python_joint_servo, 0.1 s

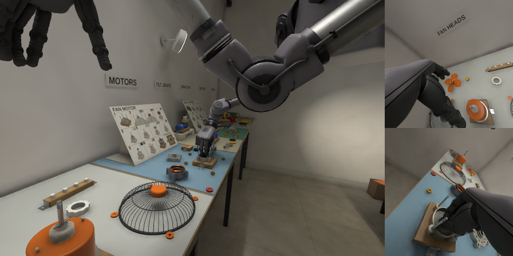R joints -29 52 103 87 -45 -67, 296 -407 55, 4 5 -100, 56 82 7, 4, tips 15 37 125, 21 56 125, 5 56 124, -11 40 66, -27 38 59. L joints 41 -20 98 -20 -101 -3, 604 157 396, 0 0 -100, -100 0 0, 96, tips 15 12 123, 26 -105 124, 5 -106 125, -16 -106 122, -40 -102 103. Torso joints 605. Base. Camera 422 463 360, -6 -98 -20, -100 5 5
right.servo_j([-0.508, 0.909, 1.803, 1.524, -0.790, -1.174])
right.gripper.move(0.004)
right.move_thumb(0.015, 0.037, 0.125)
right.move_index(0.021, 0.056, 0.125)
right.move_middle(0.005, 0.056, 0.124)
right.move_ring(-0.011, 0.040, 0.066)
right.move_little(-0.027, 0.038, 0.059)
left.servo_j([0.707, -0.350, 1.712, -0.356, -1.765, -0.049])
left.gripper.move(0.096)
left.move_thumb(0.015, 0.012, 0.123)
left.move_index(0.026, -0.105, 0.124)
left.move_middle(0.005, -0.106, 0.125)
left.move_ring(-0.016, -0.106, 0.122)
left.move_little(-0.040, -0.102, 0.103)
torso.move(0.605)
base.move(0.000, 0.000, 0.000)

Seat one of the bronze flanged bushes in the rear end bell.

right.servo_j([-0.500, 0.859, 1.760, 1.494, -0.813, -1.209])
right.move_index(0.021, 0.057, 0.125)
right.move_middle(0.005, 0.057, 0.125)
left.servo_j([0.705, -0.350, 1.719, -0.357, -1.772, -0.052])
torso.move(0.603)
